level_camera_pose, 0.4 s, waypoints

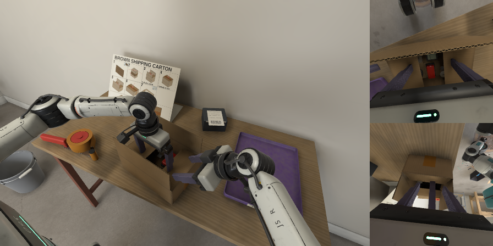R 14 492 324, -55 71 43, -61 0 -79, 76. L -96 543 397, 4 100 6, -81 -1 58, 128. Base. Camera 642, 2 67 74, 100 -3 0
R503623331445571543439500421076 L476636349504600506419499558128 B500500500

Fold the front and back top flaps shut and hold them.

R525614340456575549425500434021 L476637349504600505418500558128
